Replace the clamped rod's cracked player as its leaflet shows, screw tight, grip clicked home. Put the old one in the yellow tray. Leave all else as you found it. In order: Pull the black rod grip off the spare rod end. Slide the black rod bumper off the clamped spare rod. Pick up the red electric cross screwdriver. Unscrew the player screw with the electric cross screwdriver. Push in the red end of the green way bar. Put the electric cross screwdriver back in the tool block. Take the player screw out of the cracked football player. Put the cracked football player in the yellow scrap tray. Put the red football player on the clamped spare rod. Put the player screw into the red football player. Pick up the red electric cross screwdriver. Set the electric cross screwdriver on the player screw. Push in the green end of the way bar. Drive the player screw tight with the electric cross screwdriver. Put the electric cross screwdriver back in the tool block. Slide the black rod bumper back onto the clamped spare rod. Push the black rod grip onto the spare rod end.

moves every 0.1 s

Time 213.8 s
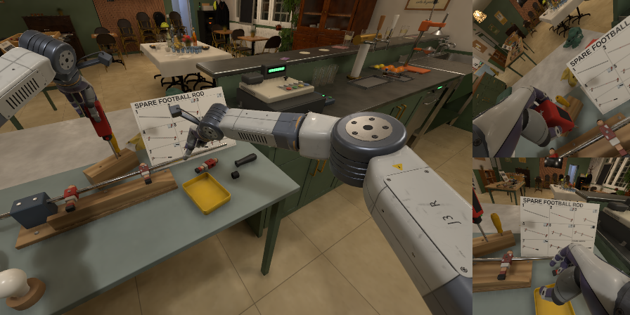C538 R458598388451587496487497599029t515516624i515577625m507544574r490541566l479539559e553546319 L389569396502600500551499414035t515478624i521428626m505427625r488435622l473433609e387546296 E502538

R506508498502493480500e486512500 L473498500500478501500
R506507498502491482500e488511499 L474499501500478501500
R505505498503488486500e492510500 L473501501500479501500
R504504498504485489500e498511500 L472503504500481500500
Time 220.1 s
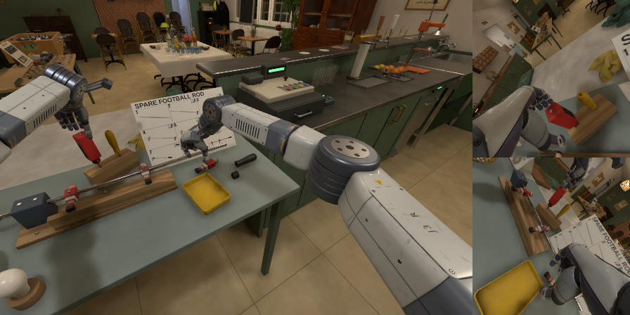C538 R466603386504600509408500540030t515516624i515577625m507544574r490541566l479539559e547556318 L370585398488599501575510435068t515495624i521411625m504411625r488412622l473412609e389551299 E502538

L532502485499516514500
L532502485499516514500
L531503485499516514500e487499486
L531503485499516514500
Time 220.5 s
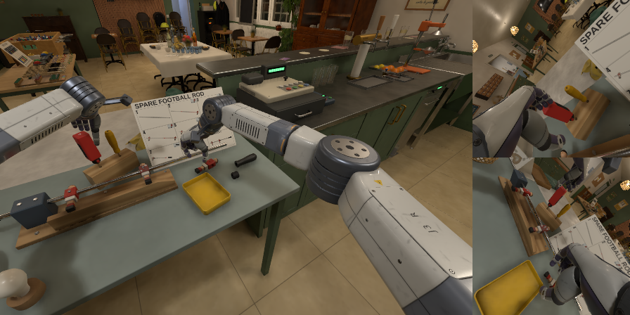C538 R466603386504600509408500540030t515516624i515577625m507544574r490541566l479539559e547556318 L381585393469595504557522421068t515495624i521411625m504411625r488412622l473412609e383552292 E502538

L531502486499516514500
L529502486500515513500
L526502487500513512500
L520502489499510509500
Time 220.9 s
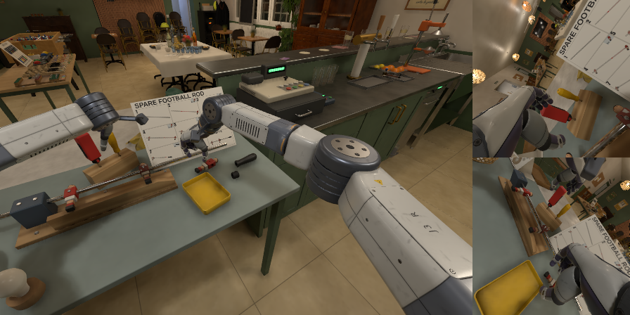C538 R466602386504600509408500540030t515516624i515577625m507544574r490541566l479539559e547556318 L391585389456589511538529412068t515495624i521411625m504411625r488412622l473412609e380552289 E502538

L514502493499507506500
L508501496499504503500
L504501499500502502500
L501500500
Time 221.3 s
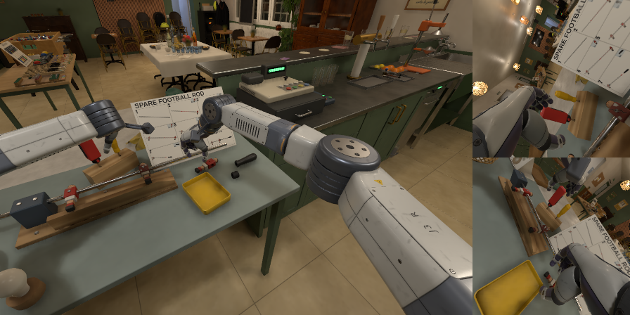C538 R466602386504600509408500540030t515516624i515577625m507544574r490541566l479539559e547556318 L396586386450585514528531409068t515495624i521411625m504411625r488412622l473412609e379552288 E502538

L500500500500500500500
hold
hold
Lt500502500i499498500m500505499r499501500
Lt500507501i498492501m500522491r500516496l500505501
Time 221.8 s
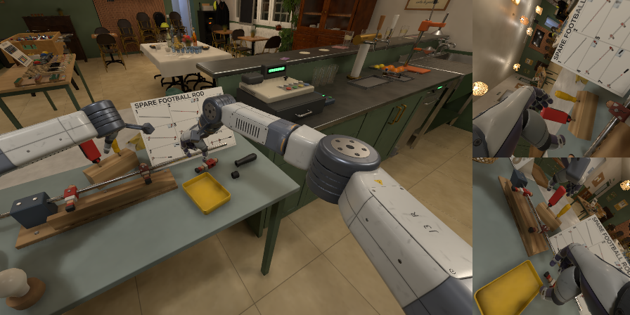C538 R466602386504600509408500540030t515516624i515577625m507544574r490541566l479539559e547556318 L396586386450585514528531409068t515496624i520410626m504415624r488413622l473412609e379552288 E502538

Lt500513500i496486499m502541469r501540479l504531497
Lt501514499i496487498m502535459r502545455l507549476
Lt501510498i497492498m502520462r502528452l505540454
Lt500505499m501506479r501509468l501516455
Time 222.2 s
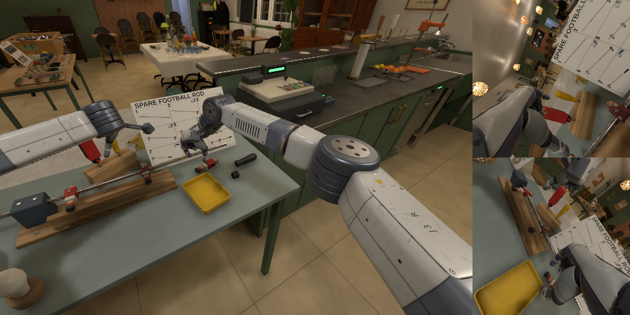C538 R466602386504600509408500540030t515516624i515577625m507544574r490541566l479539559e547556318 L396586386450585514528531409071t516511623i516395624m506455580r490460573l479463576e379552288 E502538

Lm500502491l500501477
Lr500500496l500498493
Lt500490501i499505501m500500499l501499497
L501502501500502502500t500484501i499511502l500499497
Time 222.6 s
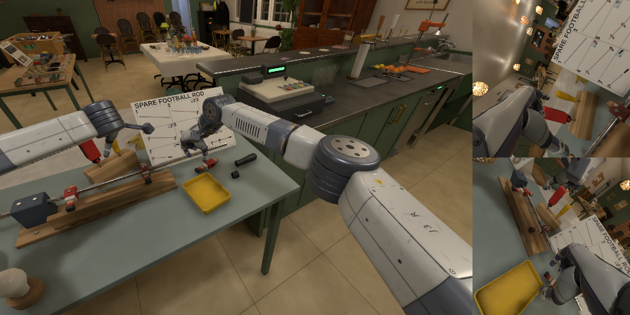C538 R466602386504600509408500540030t515516624i515577625m507544574r490541566l479539559e547556318 L396586386450585514528531409064t515506624i515398625m506456575r490460566l479461561e379552288 E502538

L503505501500505505500t500485499i500513501
L505509502500509508500t500489494i500513495
L506511503500512510500t500489486i500511490
L507513504500514512500t501490485i501512483
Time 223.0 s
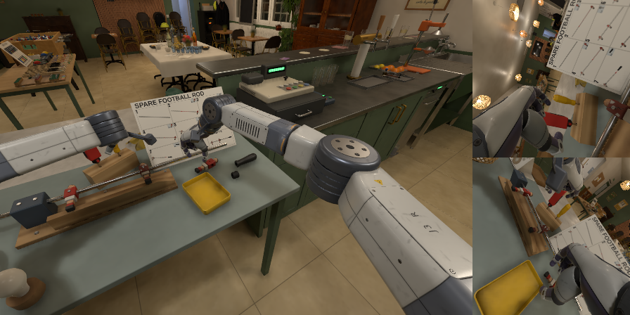C538 R466602386504600509408500540030t515516624i515577625m507544574r490541566l479539559e547556318 L397589388443579520513533407037t515488615i515416618m506456575r490460566l478461560e379553287 E502538

L508513503500515514500t501489488i501510487
L509515503500516515500t501488494i501510492e498501498
L508515503500516514500t501487498i501510498e498501497
L508514504500516514500t501490500i501512500
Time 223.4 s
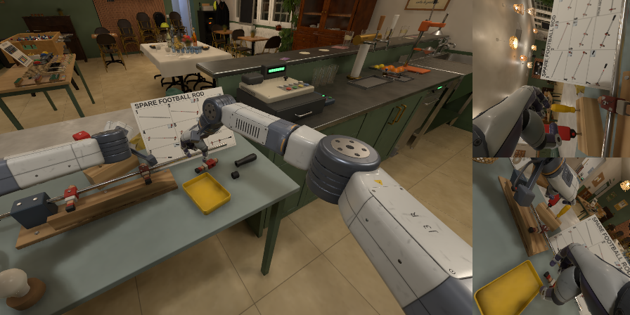C538 R466603386504600509408500540030t515516624i515577625m507544574r490541566l479539559e547556318 L400594389434568533487533406016t517474607i517430608m506456575r490460566l478461560e378554286 E502538

L507515503500515514500t501494500i501505500
L507515504500515514500i501505500
L507515504500516514500t500501500i500501500
L507515503499516514500t500501498i501507497m500500498r500500498l501500499
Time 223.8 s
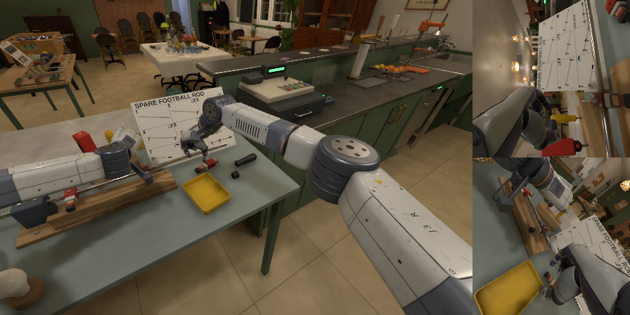C538 R466603386504600509408500540030t515516624i515577625m507544574r490541566l479539559e547556318 L403599391430555547462527411009t517470607i518435608m506457574r490460566l478461560e377557285 E502538

L507515503499516515500t500501500i500502500m501500500r500500499l501500500
L507514503500516515500t501496498i501505498m500500499l500500499
L506514504500516514500t501488496i501509496m500500498r500499498l500500498
L506515503500516514500t500498500i500502500m500500501r500500501l500500501
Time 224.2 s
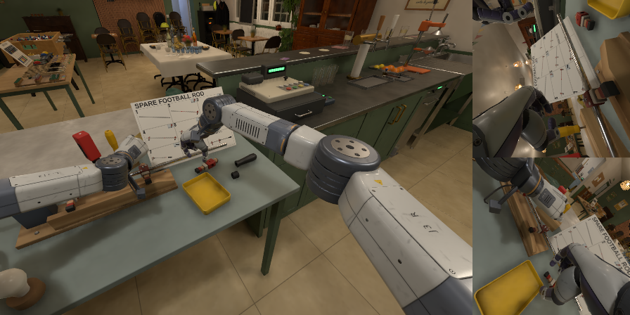C538 R466603386504600509408500540030t515516624i515577625m507544574r490541566l479539559e547556318 L406604393432542560441517421000t518464604i519444604m506457572r490459564l479461558e376558283 E502538

L506516504500515513500t499502502i499496503l500500501
L506519504500513511500
L506521505500510509500t500503501e504505505
L506522506500507506500
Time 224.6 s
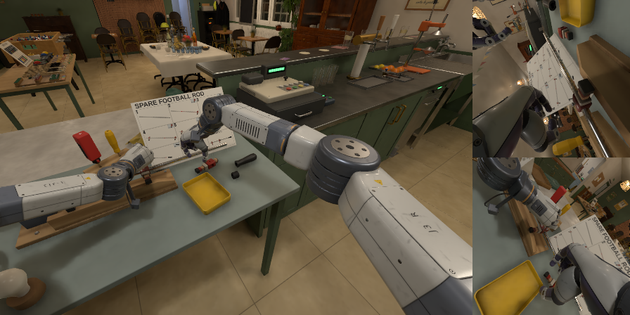C538 R466603386504600509408500540030t515516624i515577625m507544574r490541566l479539559e547556318 L408611395437532571427507432006t517468606i518438608m507457574r490460566l478461560e376561284 E502538

L505522507
L504518505500502501500
L502511503
L500506501
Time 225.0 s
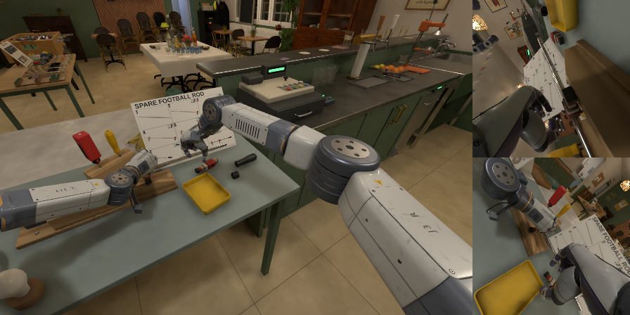C538 R466603386504600509408500540030t515516624i515577625m507544574r490541566l479539559e547556318 L409617397438531572425506434006t518469606i518438608m507457574r490460566l478461560e378564286 E502538

hold
hold
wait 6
L500506501
L500511501500499501500
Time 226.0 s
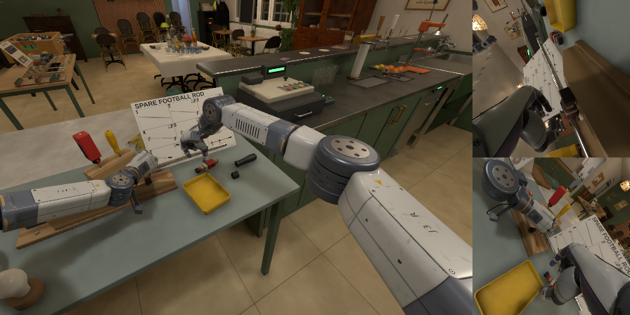C538 R466603386504600509408500540030t515516624i515577625m507544574r490541566l479539559e547556318 L409619398438531572425506434006t518469606i518438608m507457574r490460566l478461560e379565286 E502538

L501515501
L500513501
L501509500
L500505500
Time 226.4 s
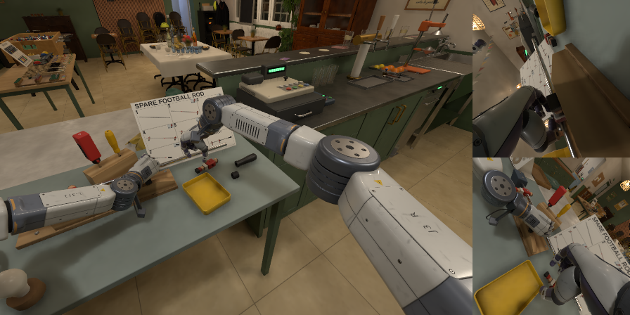C538 R466603386504600509408500540030t515516624i515577625m507544574r490541566l479539559e547556318 L409623398438531572426505433006t517469606i518438608m507457574r490460566l478461560e380567287 E502538

hold
hold
hold
Lt501495501i501505500
hold
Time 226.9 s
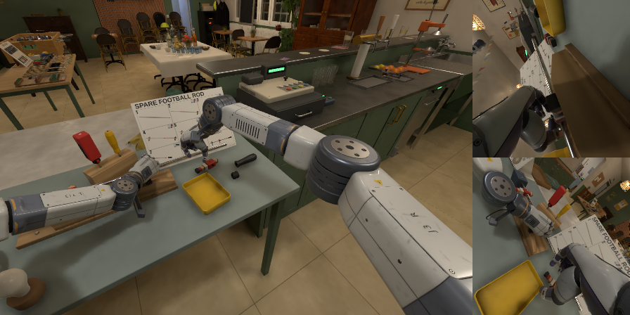C538 R466603386504600509408500540030t515516624i515577625m507544574r490541566l479539559e547556319 L409623398438531572426505433003t517467607i518440608m507457574r490460566l478461560e380568288 E502538

Lt501496500i501506499
Lt501498500i501506500
Li500505500
Lt500502500i500505500
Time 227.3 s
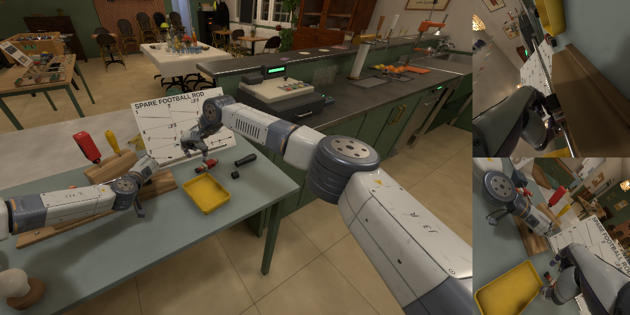C538 R466603386504600509408500540030t515516624i515577625m507544574r490541566l479539559e547556319 L409623398438531572426505433000t517465607i519446609m507457574r490460566l478461560e380568288 E502538

Lt501500498i500502498m500500499r500500499
Lt501497497i501502497m500500497r500500497l501500498
hold
Lt501495499i501504498m500500497r500500497l501500497
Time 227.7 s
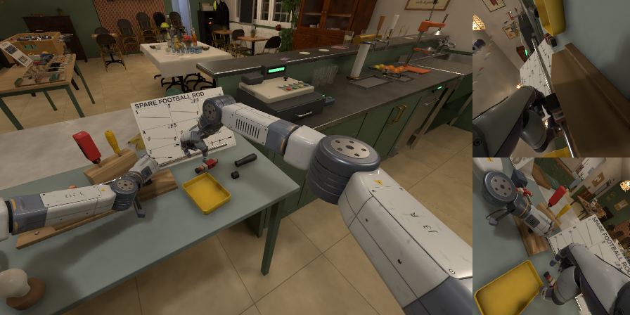C538 R466603386504600509408500540030t515516624i515577625m507544574r490541566l479539559e547556318 L409623398438531572426505433000t517465605i519446607m507457572r490460564l479461558e380568288 E502538

Lt501495499i501506498m500500497r500500497
L501500500m500500497l501500498
L500499500t501494497i501507496m500500497r500500497l500499498
L500498500
